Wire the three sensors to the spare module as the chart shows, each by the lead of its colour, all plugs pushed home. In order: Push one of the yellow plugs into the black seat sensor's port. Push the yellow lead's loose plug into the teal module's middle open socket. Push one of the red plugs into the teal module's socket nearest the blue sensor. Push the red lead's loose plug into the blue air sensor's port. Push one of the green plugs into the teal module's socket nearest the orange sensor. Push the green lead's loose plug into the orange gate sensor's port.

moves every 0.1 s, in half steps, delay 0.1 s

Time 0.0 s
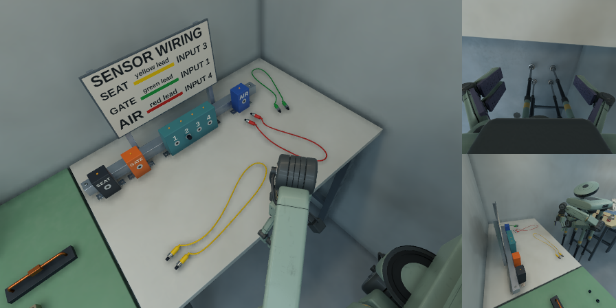C552 R520664323500600500573500568120e508635239

hold
B503502499
B510507498
B520515497
B530523495
B539528493
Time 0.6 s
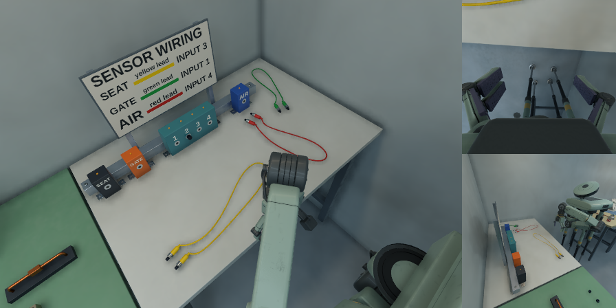C552 R512664326500600500574500568120e499635242

B545533491
B551537491
B554539490
B553538491
B552538490
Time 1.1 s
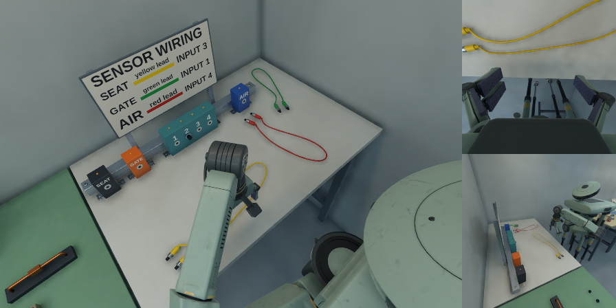C552 R486665335500600500576500565120e474635250

B549536491
B544532492
B536527494
B526520495
B517513496
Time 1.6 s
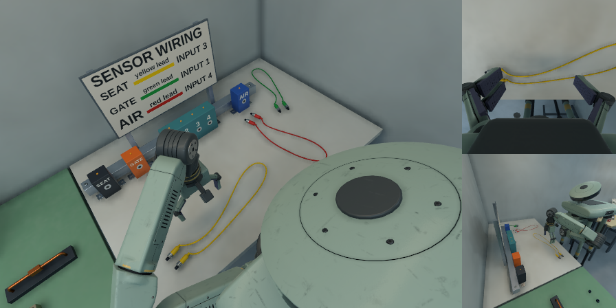C552 R461664344500600500577500563120e445635260

B507505498
hold
hold
hold
hold
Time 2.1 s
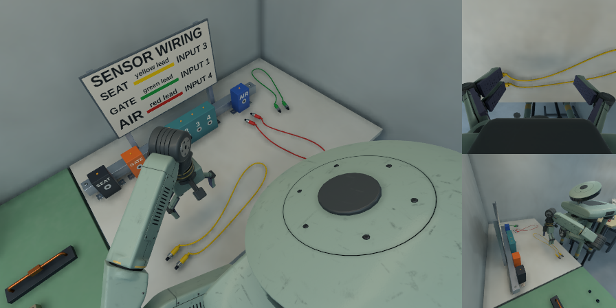C552 R458664345500600500578500563120e440635262

hold
hold
R492504487500486500460
R482508472500468500460
R474512455500442500460
R469514447500422500460e558486430
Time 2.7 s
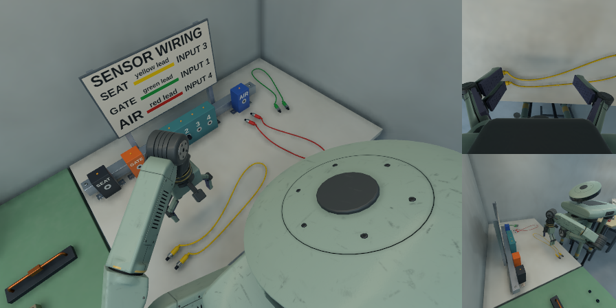C552 R455665341500600500567500574113e444635255

R469514447500414500460e568478431
R470512451500410500460e565480441
R472512453500408500460e555492453
R472512455500410500460e543502460
R472512453500410500460e542504463
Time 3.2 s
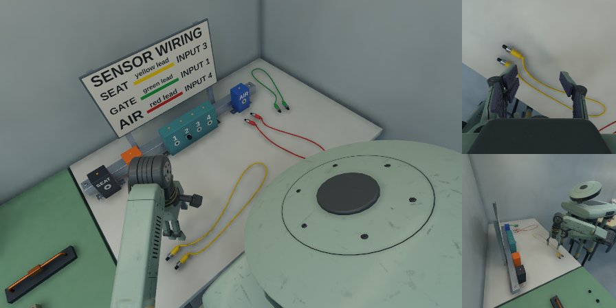C552 R448669328500600500493500600068e459632240

R470512451498412500465e542504465
R472512453498422500500e538506469
R472512455500432500500
R477510463500450502500
R485508474498470502500e512510486
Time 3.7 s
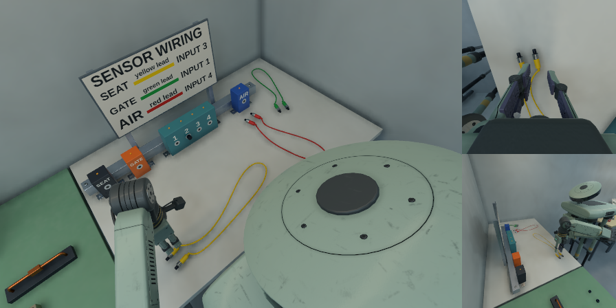C552 R440672316500600501429500571029e469633232

R492504487498486500500e499514492
R496502497500496500500e496508499
hold
hold
R505508505
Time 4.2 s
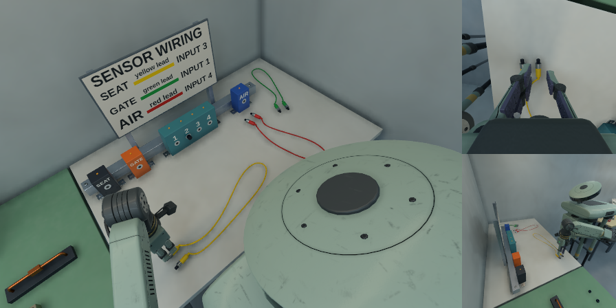C552 R438673314500600500423500564029e469635232

R509520509
R514534514
R516542516500498500500
R510544513
R505540505
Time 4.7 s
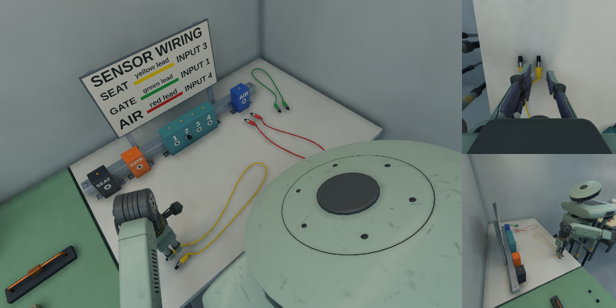C552 R441681317500600500422500563029e467637232

R502530502
R500518500
R500508500
hold
hold
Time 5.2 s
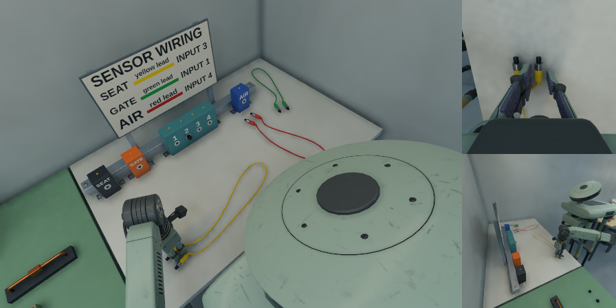C552 R442686317500600500422500563029e467639231

R500500500500500500472
hold
hold
hold
hold
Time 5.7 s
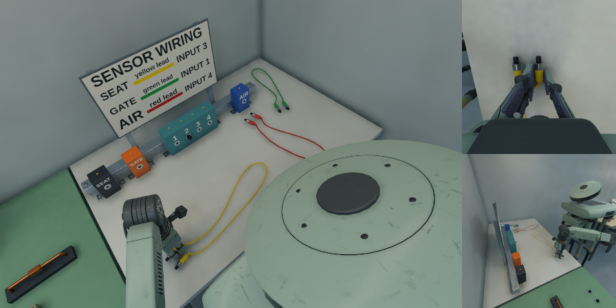C552 R442686317500600500422500563015e467639231

hold
hold
hold
hold
hold
R496482502
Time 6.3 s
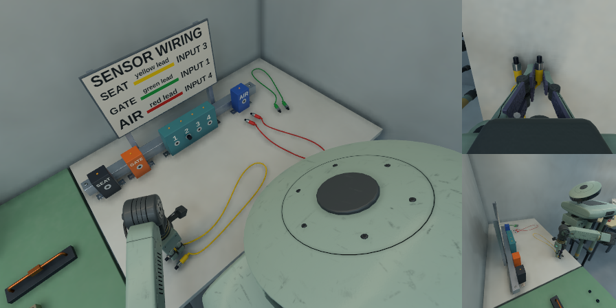C552 R442686317500600500422500563014e467639231

R489460507500504500500
R470434520500526500500
R450422533500552500500e447482547
R429440547500576498500e423498564
R416470557500592500500e422502570
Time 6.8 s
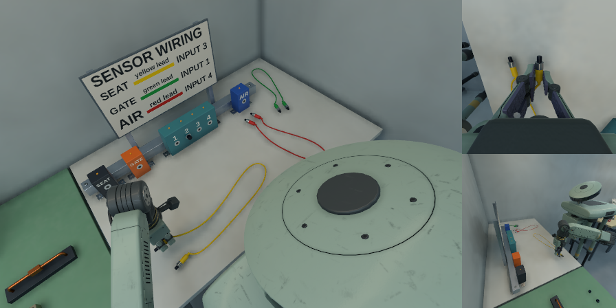C552 R435674321500600500436500577014e461636237

R411492560500600500500e428504571
R414500557500600502500e438506568
R414504557500602504500e448502567
R411508560500602504500e448508571
R407512564500598502500e443522580
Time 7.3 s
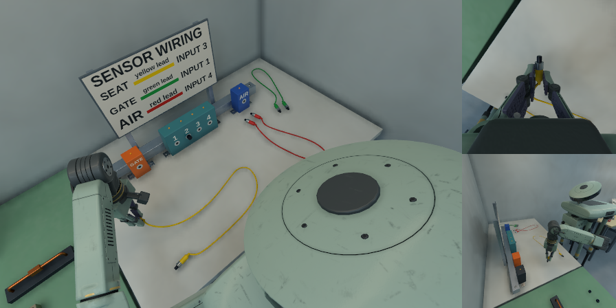C552 R414670336501600500517500599014e443637255

R406516570500592502500e442530588
R416522571500568502500e454524584
R432522565500542504500
R454520548500518504500
R471514530
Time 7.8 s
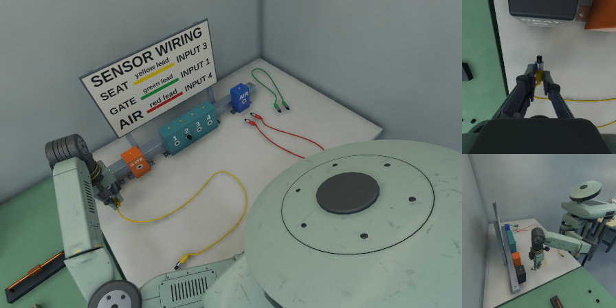C552 R391674354501600500576499565014e429642280

R488508514
hold
hold
hold
R498500500
R495500505
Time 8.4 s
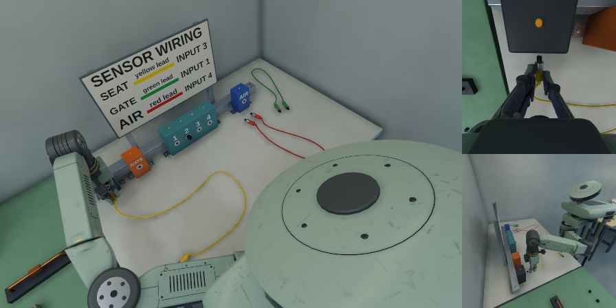C552 R389676357500600500576500565014e429643281

R493500507
R491500507
R491500507
R493500507
R493500509
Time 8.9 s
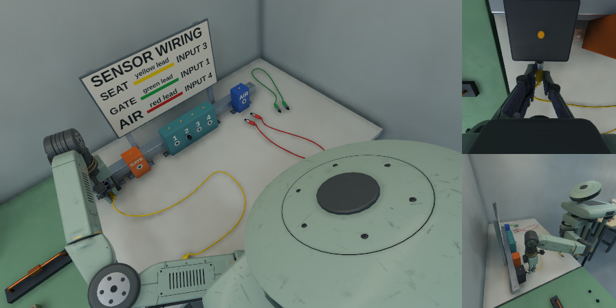C552 R387676359500600500576500565014e428643284

R493500509
R493500509
R493500509
R491500509
R489500511
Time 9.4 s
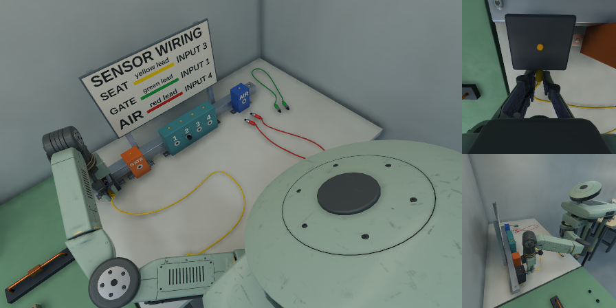C552 R385676361501600499576500564014e428643286

R489500511
R488500514
R489500511
hold
R493500507
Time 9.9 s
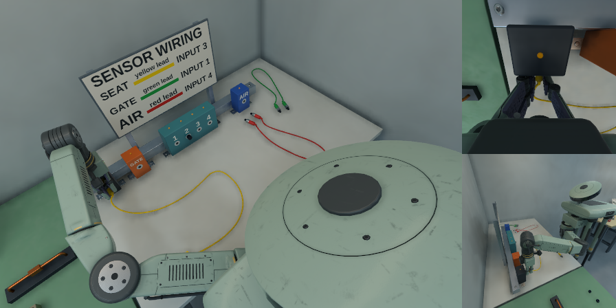C552 R384676362502600498576500564014e427642289

R495500505
R498500500
R500500498
R501500496
hold
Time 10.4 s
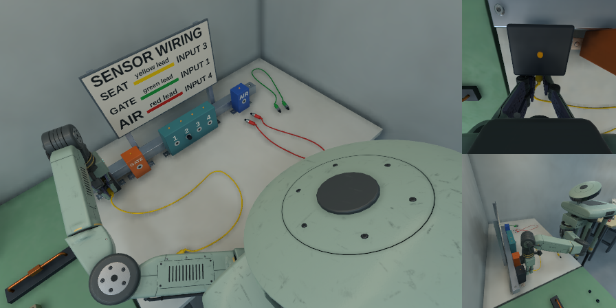C552 R384676362501600499576500564014e427642288

R502500498
hold
hold
hold
hold
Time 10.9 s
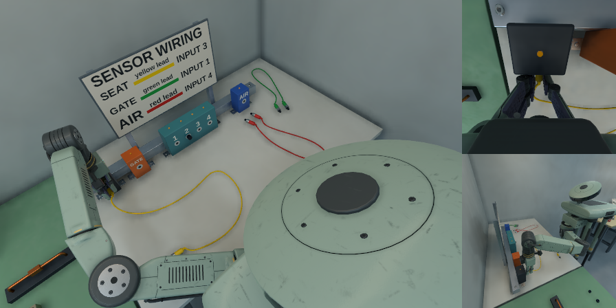C552 R384676362500600500576500564014e427643287

hold
R500500500500500500500
hold
hold
hold
R500500500500500500514
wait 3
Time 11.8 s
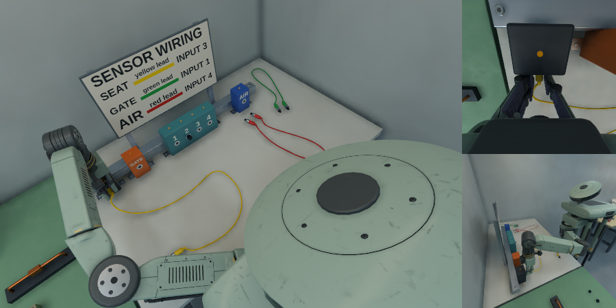C552 R384676362500600500576500564022e427643287

R500498498
R503486496
R509472491
R524458479500494500500
R543452460500484498500
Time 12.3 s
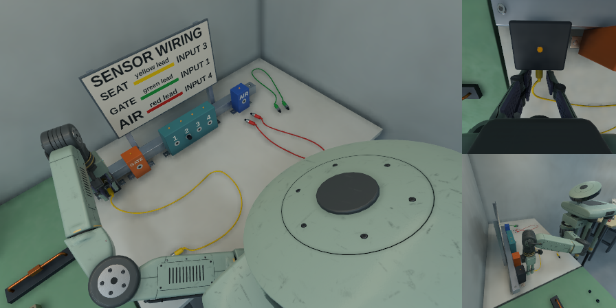C552 R386672360500600500576500565028e429640285

R569466439500462500500
R587490425500442500500
R597508419500426498500
R599514419500414496500
R598514417500408496500e572476400
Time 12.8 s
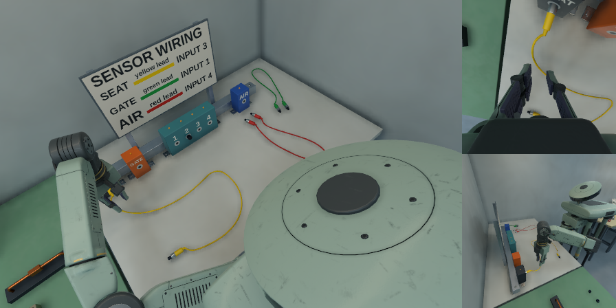C552 R406668343499600500539500592028e439636261

R596516417500406496500e585472403
R597516419500410498500
R597516419500414498500e590496412
R590514426500430496500e585502425
R575512436501448496500
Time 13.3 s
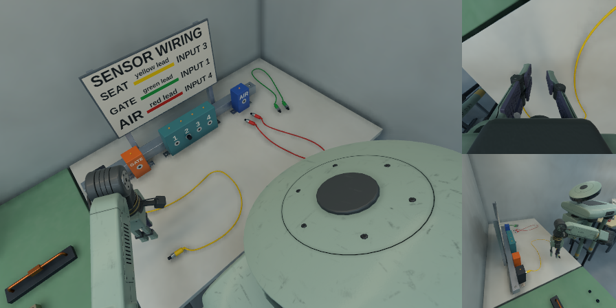C552 R428671324498600500467500594028e458632241

R555510455500466496500
R535506471500480498500
R517502488
hold
R500500500
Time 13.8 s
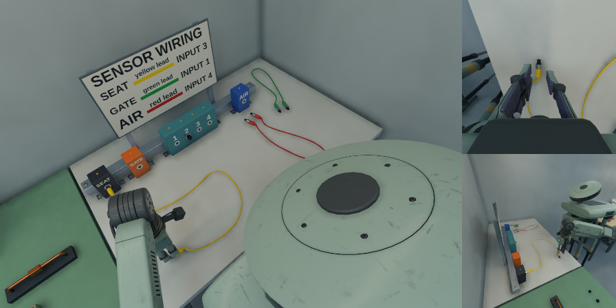C552 R441673313499600500442499581028e472633231

hold
R500502500
R506510503
R511520507
R516534512500502500500
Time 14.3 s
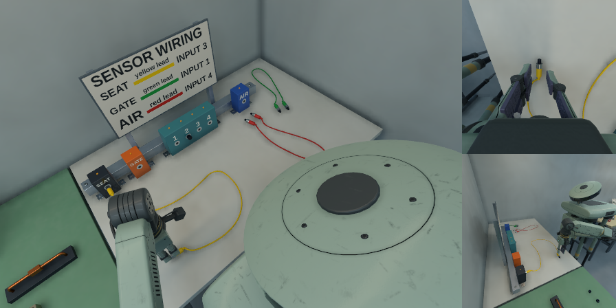C552 R442674314500600500442500581028e472634231

R518544514500504498500
R513546510
R505542505500502500500e497512494
R502532502e501506496
R500518500
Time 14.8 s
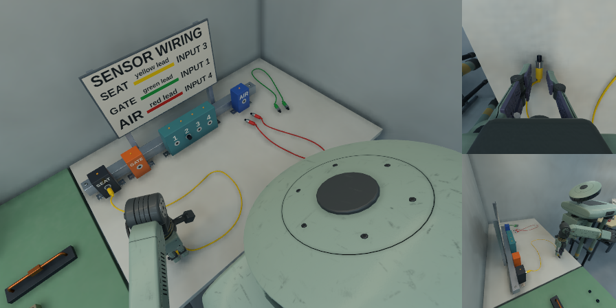C552 R445685316500600500444500583028e470637230

hold
hold
R500500500500500500472
hold
hold
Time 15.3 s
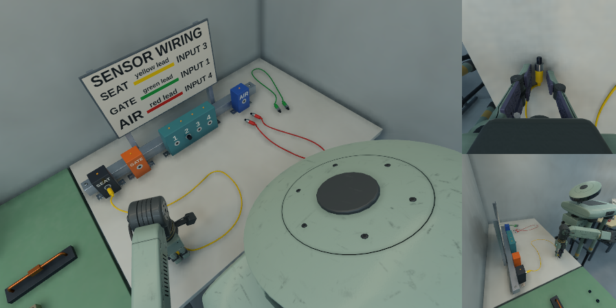C552 R445687316500600500444500583028e470637230

hold
hold
hold
hold
hold
